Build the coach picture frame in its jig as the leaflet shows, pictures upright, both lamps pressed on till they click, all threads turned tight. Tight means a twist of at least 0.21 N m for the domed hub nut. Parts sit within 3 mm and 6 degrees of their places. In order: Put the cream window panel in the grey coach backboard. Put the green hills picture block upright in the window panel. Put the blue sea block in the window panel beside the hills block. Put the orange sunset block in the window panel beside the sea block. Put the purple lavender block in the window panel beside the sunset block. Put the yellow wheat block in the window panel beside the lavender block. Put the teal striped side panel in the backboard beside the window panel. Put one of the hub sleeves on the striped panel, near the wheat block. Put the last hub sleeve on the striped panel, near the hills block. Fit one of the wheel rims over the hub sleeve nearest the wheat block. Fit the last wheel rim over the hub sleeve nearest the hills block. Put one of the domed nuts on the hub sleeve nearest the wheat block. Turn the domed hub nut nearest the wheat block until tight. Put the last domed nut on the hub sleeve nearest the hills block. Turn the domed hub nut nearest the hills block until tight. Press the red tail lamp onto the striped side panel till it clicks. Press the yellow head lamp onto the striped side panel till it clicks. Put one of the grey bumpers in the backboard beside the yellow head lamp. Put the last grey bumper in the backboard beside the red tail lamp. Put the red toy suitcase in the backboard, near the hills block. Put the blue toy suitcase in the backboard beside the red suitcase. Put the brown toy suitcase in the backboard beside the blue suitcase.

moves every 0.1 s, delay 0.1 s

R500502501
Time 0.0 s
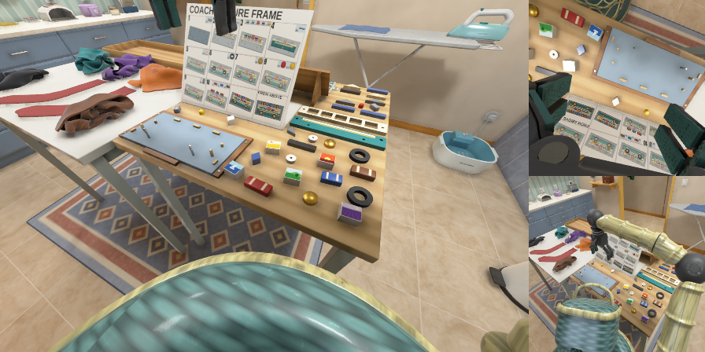C548 R469515353500600501407500537112e577483307

B496500501
R500501501 B484500504
B469500508
B456500512
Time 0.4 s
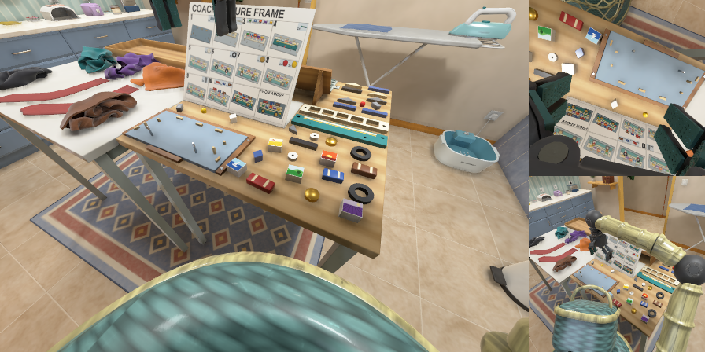C548 R469515353500600500407500537112e579483309

B448499514
B444499516
B445499514
B451499512
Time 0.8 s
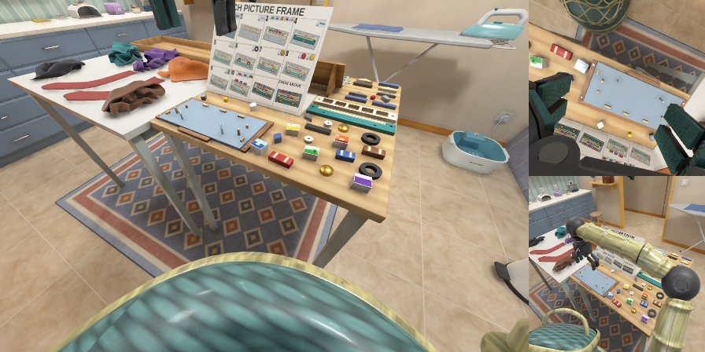C548 R469514353500600501407500537112e579483309

B461500509
B475500505
B490500505
B498500514
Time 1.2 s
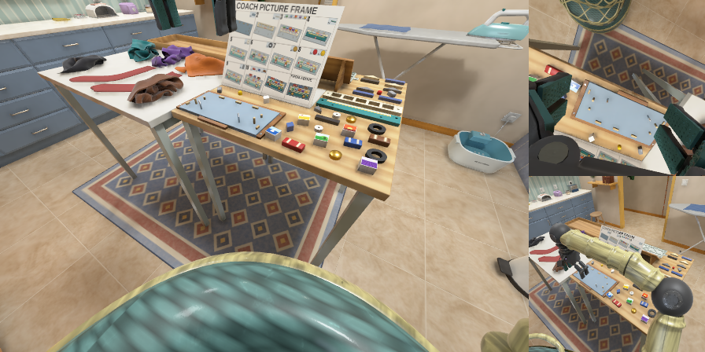C548 R469514353500600501407500537112e578483307

B500500530
R498501500 B500500547
B501500558
B501500562
